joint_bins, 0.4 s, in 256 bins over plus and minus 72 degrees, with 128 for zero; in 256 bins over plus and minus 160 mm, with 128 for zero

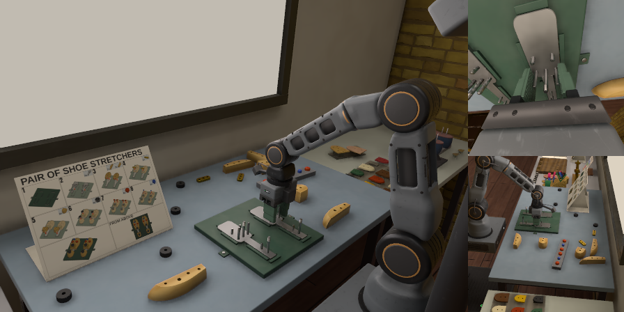R joints -4 7 124 0 50 4, 412 27 43, 0 0 -100, 0 -100 0, 40. Torso joints 328. Base. Camera -139 751 600, 65 -65 -40, -69 -73 5

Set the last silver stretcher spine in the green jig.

128 128 128 127 128 128 147 128 128 128 128
